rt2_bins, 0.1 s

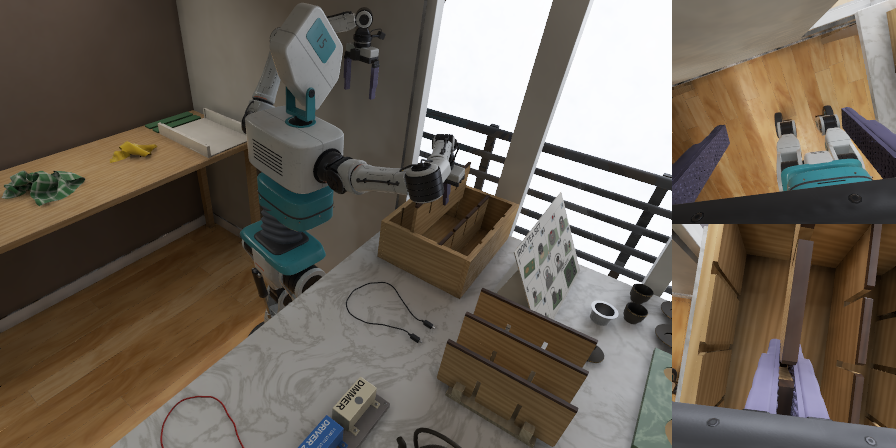R 402 -381 184, 33 6 -94, 17 -99 0, 10. L 429 96 434, 0 0 -100, 0 -100 0, 128. Base. Camera -735 -1066 982, 55 60 -59, 75 -66 4

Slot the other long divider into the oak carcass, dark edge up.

0 128 128 112 128 128 128 255 128 128 128 128 128 128 0 128 128 128
